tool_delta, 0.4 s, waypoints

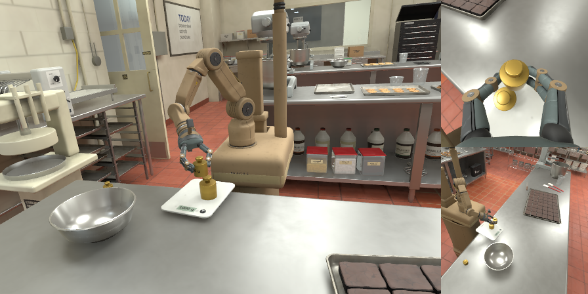R -88 325 793, 31 57 -76, -93 0 -37, 34, tips 0 -25 122, 10 24 123, -10 23 123. Camera 464, -3 33 95, 100 8 0

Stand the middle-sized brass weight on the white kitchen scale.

R428526464500500500485t500526489i500478493m500478493
